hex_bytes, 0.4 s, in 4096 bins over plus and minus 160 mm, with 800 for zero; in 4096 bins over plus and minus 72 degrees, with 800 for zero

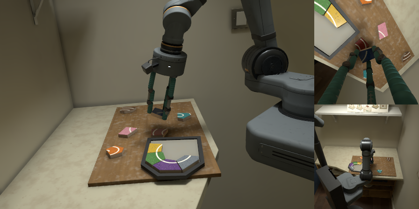R -15 300 808, -23 96 12, -97 -24 2, 50. Base. Camera 1243, -3 33 95, 100 8 0

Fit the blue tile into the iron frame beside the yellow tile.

BF183F8D08CA8896F9A7C800800800
